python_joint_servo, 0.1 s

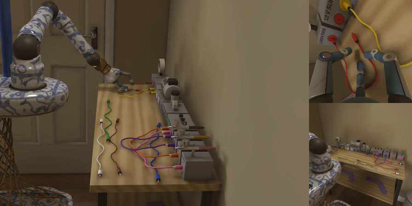R joints -86 63 -46 113 16 -15 -131, 532 353 16, 76 9 -65, -64 -8 -76, 30, tips 0 -32 146, 15 10 141, -18 9 142. Torso joints 531. Base. Camera 420 -1585 660, 13 93 -35, 99 -11 6
arm.servo_j([-1.500, 1.103, -0.796, 1.964, 0.271, -0.256, -2.287])
arm.gripper.move(0.030)
arm.move_thumb(0.000, -0.032, 0.146)
arm.move_index(0.015, 0.010, 0.141)
arm.move_middle(-0.018, 0.009, 0.142)
torso.move(0.531)
base.move(0.000, 0.000, 0.000)

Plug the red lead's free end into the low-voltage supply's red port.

arm.servo_j([-1.494, 1.099, -0.787, 1.965, 0.266, -0.253, -2.288])
arm.gripper.move(0.055)
arm.move_thumb(0.000, -0.033, 0.147)
arm.move_index(0.033, 0.015, 0.146)
arm.move_middle(-0.035, 0.016, 0.147)
